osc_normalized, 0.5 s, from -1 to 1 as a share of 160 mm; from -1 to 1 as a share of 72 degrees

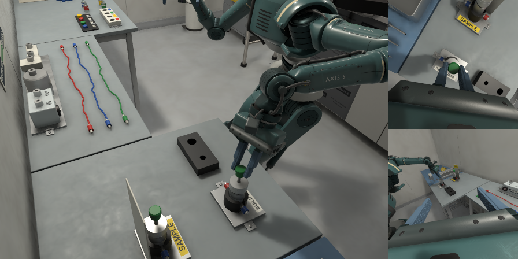R 402 -93 307, 11 98 -17, 99 -10 4, 110. L 294 587 139, 29 25 -92, 65 -76 -1, 25. Base. Camera 453 1041 650, -8 -76 -65, -100 8 2

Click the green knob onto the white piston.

[0.000, 0.000, 0.000, 0.000, 0.000, 0.000, -1.00, -0.006, 0.001, 0.066, -0.001, 0.001, 0.000, -0.67, 0.000, 0.000, 0.000]
